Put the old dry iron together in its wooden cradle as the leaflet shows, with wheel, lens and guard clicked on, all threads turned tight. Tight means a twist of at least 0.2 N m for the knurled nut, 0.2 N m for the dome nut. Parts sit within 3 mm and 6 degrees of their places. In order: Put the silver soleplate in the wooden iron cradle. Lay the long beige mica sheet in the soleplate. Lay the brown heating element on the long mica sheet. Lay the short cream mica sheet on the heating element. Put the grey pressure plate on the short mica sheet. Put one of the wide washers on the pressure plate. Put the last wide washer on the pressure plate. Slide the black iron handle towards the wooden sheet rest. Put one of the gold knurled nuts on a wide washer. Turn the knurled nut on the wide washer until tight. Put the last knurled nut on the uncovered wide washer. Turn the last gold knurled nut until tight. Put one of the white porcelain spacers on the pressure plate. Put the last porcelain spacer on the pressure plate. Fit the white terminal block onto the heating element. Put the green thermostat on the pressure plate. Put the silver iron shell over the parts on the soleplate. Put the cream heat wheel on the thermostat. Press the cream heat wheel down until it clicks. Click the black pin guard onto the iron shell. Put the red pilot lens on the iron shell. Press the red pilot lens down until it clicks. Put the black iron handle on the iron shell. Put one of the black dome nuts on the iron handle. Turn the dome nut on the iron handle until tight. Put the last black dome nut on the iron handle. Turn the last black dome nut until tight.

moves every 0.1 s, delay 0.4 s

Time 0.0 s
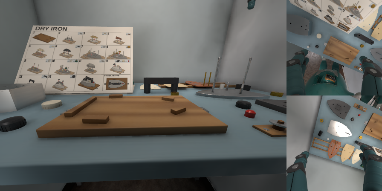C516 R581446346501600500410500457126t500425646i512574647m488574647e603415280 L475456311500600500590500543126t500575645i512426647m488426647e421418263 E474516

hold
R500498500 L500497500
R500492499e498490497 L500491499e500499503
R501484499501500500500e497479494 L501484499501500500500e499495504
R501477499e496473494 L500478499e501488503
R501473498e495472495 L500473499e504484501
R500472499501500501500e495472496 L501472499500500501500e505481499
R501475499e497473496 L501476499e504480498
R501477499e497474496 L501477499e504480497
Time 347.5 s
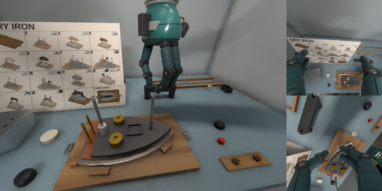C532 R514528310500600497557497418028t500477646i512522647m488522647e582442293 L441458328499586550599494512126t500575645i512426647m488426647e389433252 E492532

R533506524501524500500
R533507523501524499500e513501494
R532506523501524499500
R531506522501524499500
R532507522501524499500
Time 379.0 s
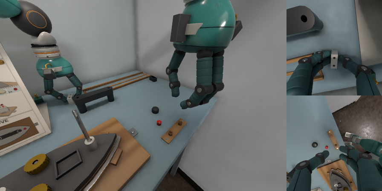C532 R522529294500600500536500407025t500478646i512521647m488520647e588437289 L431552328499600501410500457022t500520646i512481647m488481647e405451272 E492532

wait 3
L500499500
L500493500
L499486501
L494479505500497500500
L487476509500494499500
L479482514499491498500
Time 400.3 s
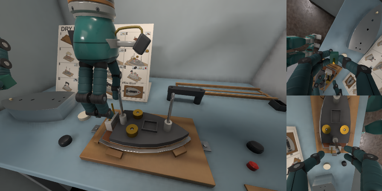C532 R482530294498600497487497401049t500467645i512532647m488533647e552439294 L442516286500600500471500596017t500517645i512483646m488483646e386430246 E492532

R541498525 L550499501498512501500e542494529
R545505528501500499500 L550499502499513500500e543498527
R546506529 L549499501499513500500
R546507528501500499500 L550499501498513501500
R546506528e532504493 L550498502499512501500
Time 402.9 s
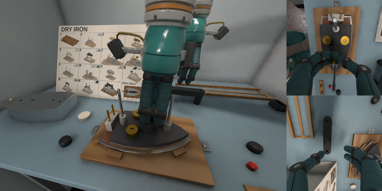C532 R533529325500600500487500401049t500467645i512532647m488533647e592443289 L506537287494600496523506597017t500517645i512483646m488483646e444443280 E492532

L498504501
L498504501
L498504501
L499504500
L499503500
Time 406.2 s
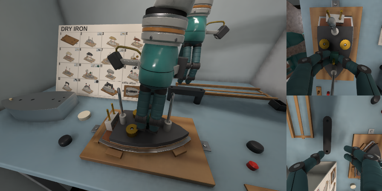C532 R533528325500600500487500401049t500467645i512532647m488533647e592442289 L504541288492600496522505597017t500517645i512483646m488483646e445444281 E492532

hold
L499500501500500499500
hold
hold
hold
L500501500
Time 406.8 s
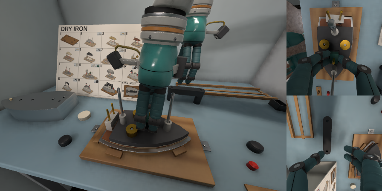C532 R533528325500600500487500401049t500467645i512532647m488533647e592442289 L504541288492600496522505597017t500517645i512483646m488483646e445444281 E492532

L500502500
hold
L500502501
hold
L499502500
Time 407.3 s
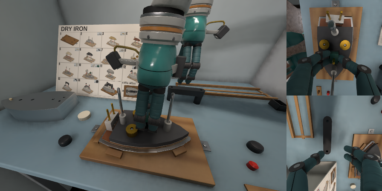C532 R533528325500600500487500401049t500467645i512532647m488533647e592442289 L504541288493600496522505597017t500517645i512483646m488483646e445444281 E492532

L499501500
hold
L499500501
L500499501
L500500501
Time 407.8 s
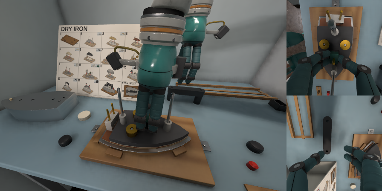C532 R533528325500600500487500401049t500467645i512532647m488533647e592443289 L504541288493600496522505597017t500517645i512483646m488483646e445444281 E492532

L500500501
L502499501
hold
L501501501
L501503501
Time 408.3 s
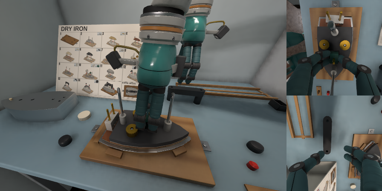C532 R533528325500600500487500401049t500467645i512532647m488533647e592442289 L504541288493600496522505597017t500517645i512483646m488483646e445444281 E492532

L500503500
L500503500
L500504500
L499504500
hold
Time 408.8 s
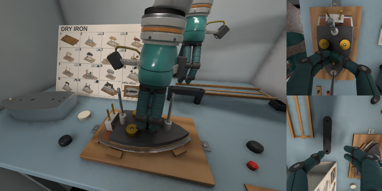C532 R533528325500600500487500401049t500467645i512532647m488533647e592442289 L504541288493600496522505597017t500517645i512482646m488483646e445444281 E492532

L499503500500500501500
hold
L499503499500500501500
L499502499
hold
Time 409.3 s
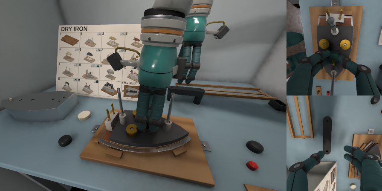C532 R533528325500600500487500401049t500467645i512532647m488533647e592443289 L504542288492600497522505598017t500517645i512483646m488483646e445444281 E492532

L499503500500500500500
hold
L499501499
L499501498
L499501498
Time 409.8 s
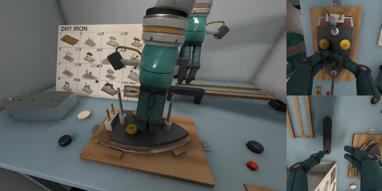C532 R533528325500600500487500401049t500467645i512532647m488533647e592443289 L504542288492600497521505598017t500517645i512483646m488483646e446444281 E492532

L499500499
L498500498
L499501498
L500502499
hold
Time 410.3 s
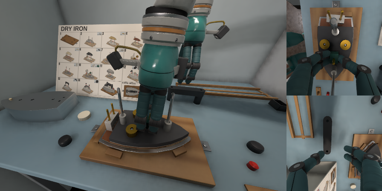C532 R533528325500600500487500401049t500467645i512532647m488533647e592442289 L504541288491600497521505598017t500517645i512483646m488483646e446444281 E492532

L499503499
hold
L499503499
L500504499
L499503499
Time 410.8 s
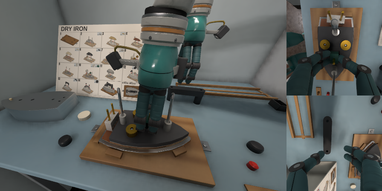C532 R533528325500600500487500401049t500467645i512532647m488533647e592442289 L504541288492600497521504598017t500517645i512483646m488483646e445444281 E492532

L498501500
L499501499
hold
L499502499
L499503499
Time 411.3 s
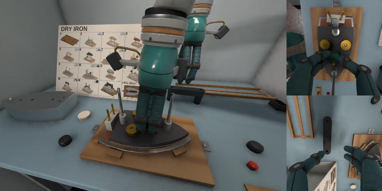C532 R533528325500600500487500401049t500467645i512532647m488533647e592443289 L504541288492600497521505598017t500517645i512483646m488483646e445444281 E492532

hold
L499503500
L498502501
L498501501
L499501502
L500500503
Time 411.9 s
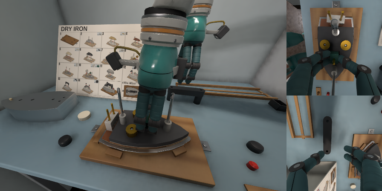C532 R533528325500600500487500401049t500467645i512532647m488533647e592442289 L504542288492600497521505598017t500517645i512483646m488483646e445444281 E492532

hold
L502500502
hold
L501500501
L500501500
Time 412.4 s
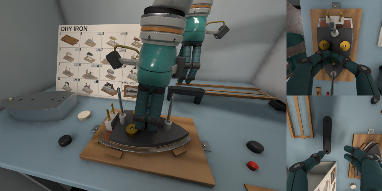C532 R533528325500600500487500401049t500467645i512532647m488533647e592442289 L504541289491600497521505598017t500517645i512483646m488483646e445444281 E492532

L500502500
hold
L501503501
hold
L502502502
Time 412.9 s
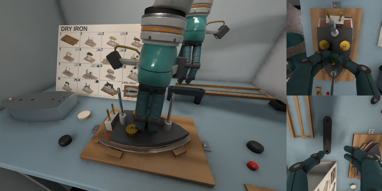C532 R533528325500600500487500401049t500467645i512532647m488533647e592442289 L504541288491600497521505598017t500517645i512482646m488483646e445444281 E492532

L503501502
L501500500
L500501500
L500502500
L500503500
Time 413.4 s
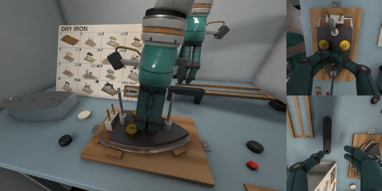C532 R533528325500600500487500401049t500467645i512532647m488533647e592443290 L504542289491600497521505598017t500516645i512482646m488483647e446445281 E492532

hold
L501502500
L501501500
hold
L500502499
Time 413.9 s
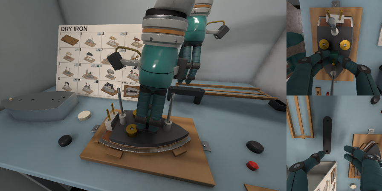C532 R533528325500600500487500401049t500467645i512532647m488533647e592442289 L504542288491600497521505598017t500516645i512482646m488483647e446444281 E492532

hold
L500503500
hold
L501502498
L500501499
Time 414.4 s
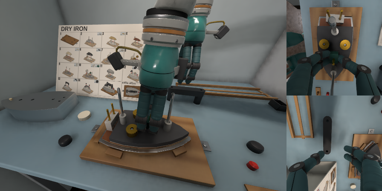C532 R533528325500600500487500401049t500467645i512532647m488533647e592442289 L504542288491600497521505598017t500516645i512482646m488483647e446444281 E492532

hold
Lt500489496i500509498m500512495
L500503500
hold
hold
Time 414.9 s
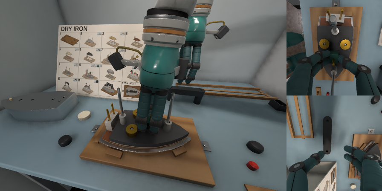C532 R533528325500600500487500401049t500467645i512532647m488533647e592442289 L504542288491600497521505598017t500516645i512482646m488483647e446444281 E492532

L499501498
hold
L500502499
hold
L500503499
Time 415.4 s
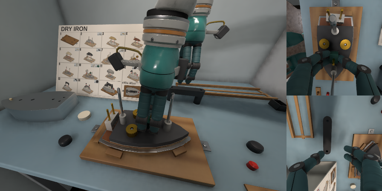C532 R533528325500600500487500401049t500467645i512532647m488533647e592442289 L504542288491600497521505598017t500517645i512483646m488483646e446444281 E492532

hold
L499503499
L498501498
L499501498
hold
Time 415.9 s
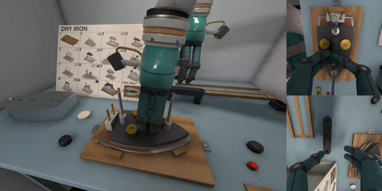C532 R533528325500600500487500401049t500467645i512532647m488533647e592442289 L504542288491600497521504598017t500517645i512483646m488483646e446444281 E492532

L500503499
hold
L499504498
L498502498
hold
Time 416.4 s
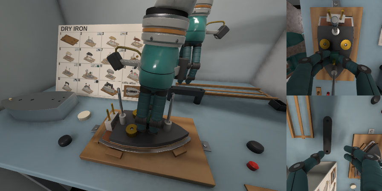C532 R533528325500600500487500401049t500467645i512532647m488533647e592442289 L504542288492600497521504598017t500517645i512483646m488483646e446444281 E492532

L498502499
L499502499
hold
L499503499
hold
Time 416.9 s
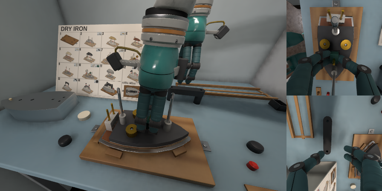C532 R533528325500600500487500401049t500467645i512532647m488533647e592442289 L504542288492600497521504598017t500517645i512483646m488483646e446444281 E492532

L497501499
L496501499
L496501499
L496500500
L499501500
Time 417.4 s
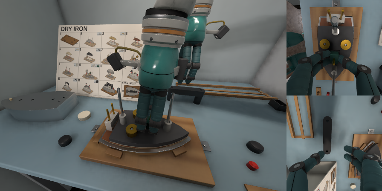C532 R533528325500600500487500401049t500467645i512532647m488533647e592442289 L504541288492600497521504598017t500517645i512483646m488483646e445444281 E492532

hold
L501502500
hold
L500503499
L500503500
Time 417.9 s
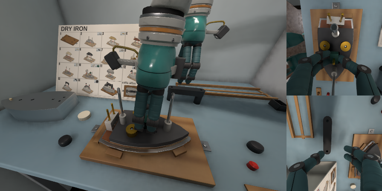C532 R533528325500600500487500401049t500467645i512532647m488533647e592442289 L503541288491600497521505598017t500517645i512483647m488483646e445444281 E492532

L500501502
hold
L500501501
L501500502
hold
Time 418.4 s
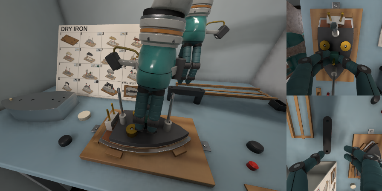C532 R533528325500600500487500401049t500467645i512532647m488533647e592443289 L503541288491600497521505598017t500517645i512483646m488483646e445444281 E492532

L501500503
L501499502
L501500501
L501501500
L501502500
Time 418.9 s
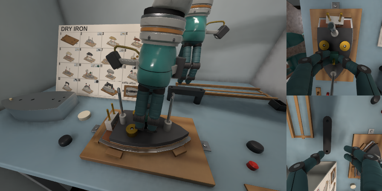C532 R533528325500600500487500401049t500467645i512532647m488533647e592442289 L503541289491600497521505598017t500517645i512482647m488483646e445444281 E492532

L500502500
L500503501
L501503502
L501501502
L502500502
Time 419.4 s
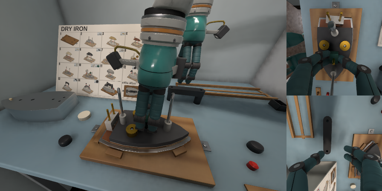C532 R533528325500600500487500401049t500467645i512532647m488533647e592442289 L504541288491600497521505598017t500517645i512482647m488483646e445444281 E492532

L501501501i500510497m500511497
hold
L500502500
hold
L500503501
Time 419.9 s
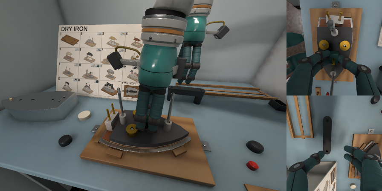C532 R533528325500600500487500401049t500467645i512532647m488533647e592443289 L504542289491600497521505598017t500516645i512482647m488483646e446445281 E492532

L501502501
L501501501
hold
L500501500
L500502500
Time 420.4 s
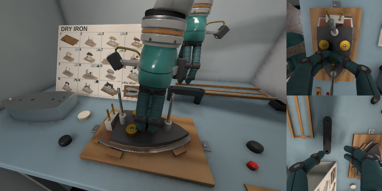C532 R533528325500600500487500401049t500467645i512532647m488533647e592443289 L504542289491600497521505598017t500516645i512482647m488483647e446445281 E492532

hold
hold
L502502500
L501501500
hold
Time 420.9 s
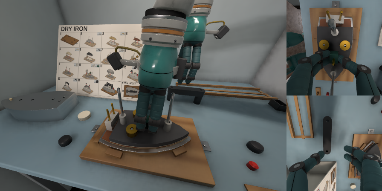C532 R533528325500600500487500401049t500467645i512532647m488533647e592442289 L504542288491600497521505598017t500517645i512482647m488483647e445445281 E492532

hold
L500502500
L500503500
hold
L501501500
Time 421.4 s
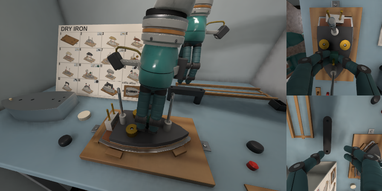C532 R533528325500600500487500401049t500467645i512532647m488533647e592442289 L504542288491600497521505598017t500517645i512482647m488483647e446445281 E492532

hold
L501502500
L500502499
L500503499
L500503500
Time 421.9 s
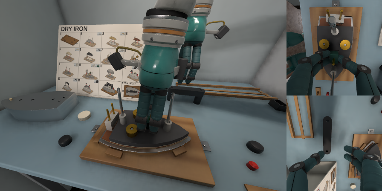C532 R533528325500600500487500401049t500467645i512532647m488533647e592443289 L504542288491600497521505598017t500517645i512482646m488483647e446445281 E492532

L500502499
L501501499
hold
L500502499
hold
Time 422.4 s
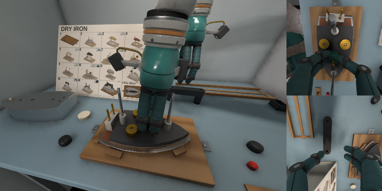C532 R533528325500600500487500401049t500467645i512532647m488533647e592442289 L504542288491600497521505598017t500517645i512483646m488483647e446445281 E492532

L500503499
hold
L499502499
L499501498
hold
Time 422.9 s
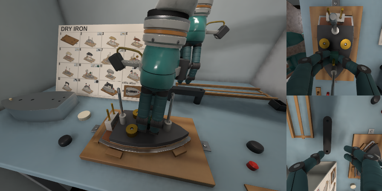C532 R533528325500600500487500401049t500467645i512532647m488533647e592442289 L505542288491600497521505598017t500517645i512483646m488483647e446445281 E492532

hold
L499502499
L499503499
hold
L499502498
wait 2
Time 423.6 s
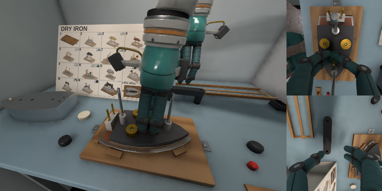C532 R533528325500600500487500401049t500467645i512532647m488533647e592442289 L505542288491600497521504598017t500517645i512483646m488483647e446445281 E492532

L500500500500500500500
hold
hold
hold
L500500500
hold
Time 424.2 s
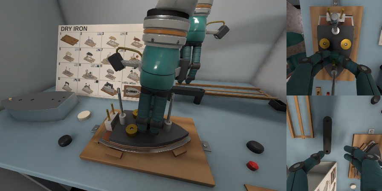C532 R533528325500600500487500401049t500467645i512532647m488533647e592442289 L505542288491600498521504598017t500517645i512483646m488483647e446444281 E492532

hold
hold
Lt500489496m500510496
L500501500t500495498i500504498m500505498
L500503499t500501500i500499500m500499500
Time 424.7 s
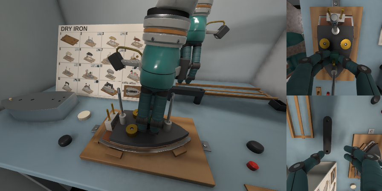C532 R533528325500600500487500401049t500467645i512532647m488533647e592442289 L505542288491600497521504598017t500517645i512483647m488483647e446444281 E492532

L499503499t500502500i500498500m500498500
L499502499t500503500i500497500m500497500
Lt500503500i500496500m500496500
Li500497500
Lt500502500
hold
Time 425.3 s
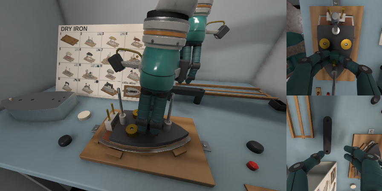C532 R533528325500600500487500401049t500467645i512532647m488533647e592442289 L504542288491600497521504598022t500520645i512481646m488481647e446445281 E492532

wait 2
L500497500
L500493500
L500487500
L500482500
L500482500
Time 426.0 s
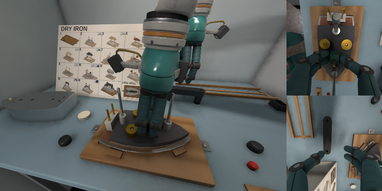C532 R533528325500600500487500401049t500467645i512532647m488533647e592442289 L504542287491600497521504598027t500523645i512478646m488478647e446445281 E492532

L500487500
L500494500
L500498500
hold
hold
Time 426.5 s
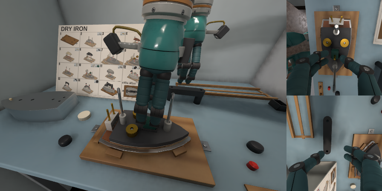C532 R533528325500600500487500401049t500467645i512532647m488533647e592442289 L504534287492600498521504598027t500523645i512478646m488478647e444440280 E492532

L500499500t500501500i500499500m500499500
L500493500t500509500i500491500m500491500
L500484500t500518500i500483500m500483500
L498471501t500524500i500476500m500476500
L493461502t500527500i500473500m500473500
L482466505500499500500t500526500i500472500m500472500
L469478509500498500500t500522499i500476499m500476499
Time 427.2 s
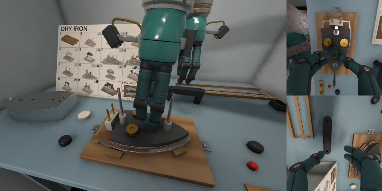C532 R533528325500600500487500401049t500467645i512532647m488533647e592442289 L504531287491600497521504598036t500527646i512474647m488474647e443438279 E492532

L457493514500497499500t500514499i500485499
L448504517500496499500t500508499
L444510517500496499500t500504500e455505488
L445511517500495499500t500502500e457505486
L445511517501495499500e458508484
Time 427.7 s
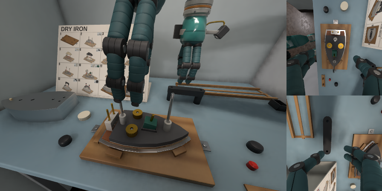C532 R533528325500600500487500401049t500467645i512532647m488533647e592443289 L494516291492600498520504598111t500564646i512436647m488436647e429430274 E492532

L445511517501495499500e460510483
L445509518501495498500e465509481
L444512517500495499500
L445510517501495499500
L445511517501495499500
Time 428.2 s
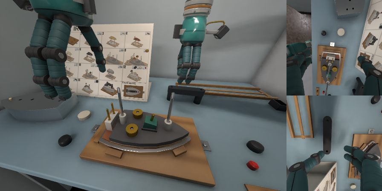C532 R533528325500600500487500401049t500467645i512532647m488533647e592442289 L464521300495600498511503599121t500570645i512432646m488432647e405434266 E492532

L445511517501496499500
L447511516501496499500
L456514514
L467517511501498500500e494508497
L482517506
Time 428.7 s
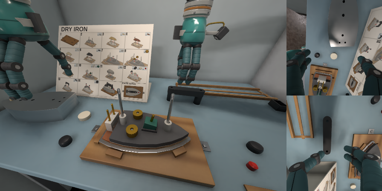C532 R533529325500600500487500401049t500467645i512532647m488533647e592443289 L434527310499600499502501600121t500570645i512432646m488432647e389442256 E492532

L494514502
L500508500
hold
hold
L500500500
